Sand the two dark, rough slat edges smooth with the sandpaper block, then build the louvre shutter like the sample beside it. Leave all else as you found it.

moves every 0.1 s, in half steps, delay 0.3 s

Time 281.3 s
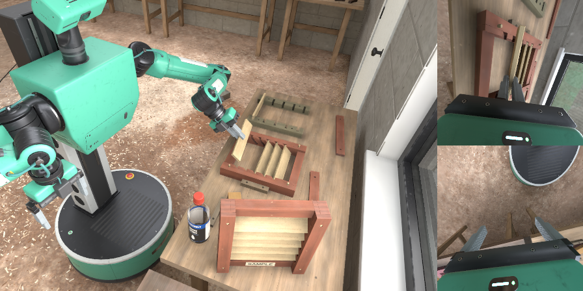C542 R406665368500600501548499588110e328633323 L529691472569570485566429475008e504678568

L500498500
hold
hold
hold
L503502501
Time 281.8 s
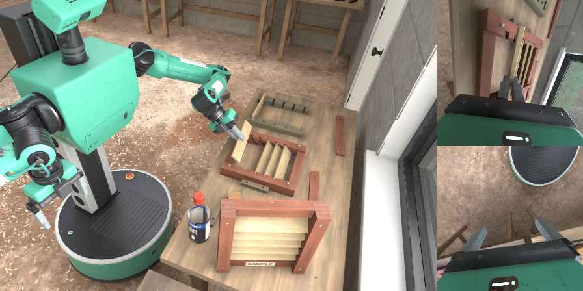C542 R406665368500600501548499588110e328633323 L529691472569571484566429475008e504678569

L509510500
L514518497
L518520495
L519520494
L519520494
L514516492
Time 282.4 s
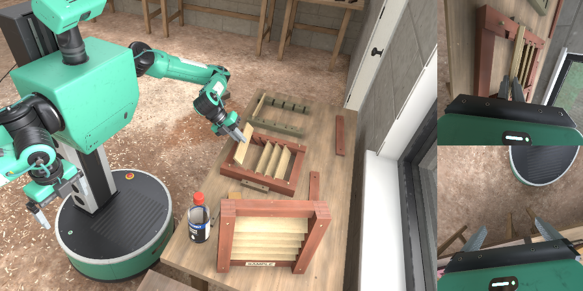C542 R406665368500600501548499588110e328633323 L532695471569571485566430475008e504679569

L507510487
L503506489497502499500
L504506495496504500500
L504508495494506501500
L507508496494508501500
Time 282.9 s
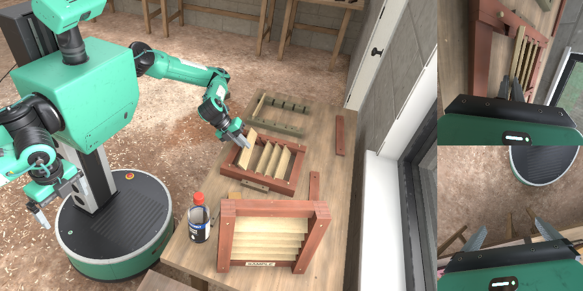C542 R406665368500600501548499588110e328633323 L536699468569571485566429475008e503680568

L510510494492508502500
L513514495493508504500
L518518495495506503500
L520520496
L520520496497502499500
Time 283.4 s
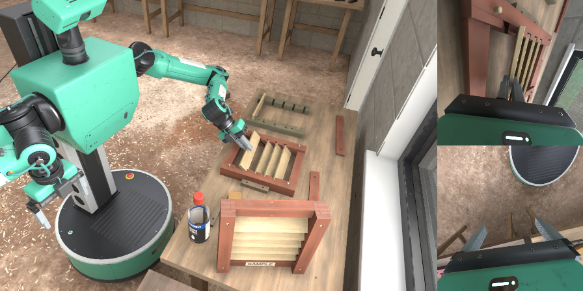C542 R406665368500600501548499588110e328633323 L538702468567570478566429475008e502680571

L518516495
L512514498
L508508498
L504504500
hold
